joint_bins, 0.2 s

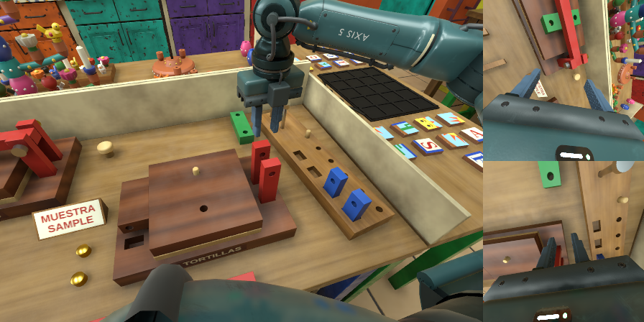R joints 96 42 -86 100 -84 97 55, 462 -179 119, 0 1 -100, 7 -100 -1, 30. L joints 135 66 -111 120 -92 84 -67, 454 299 230, 51 9 -86, 76 -50 41, 86. Torso joints 243. Base. Head -16 46. Camera 107 -23 412, 67 -20 -71, -28 -96 0

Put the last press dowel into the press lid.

126 147 122 115 124 125 91 70 128 128 128 128 127 128 128 199 129 128 128 128 128 128
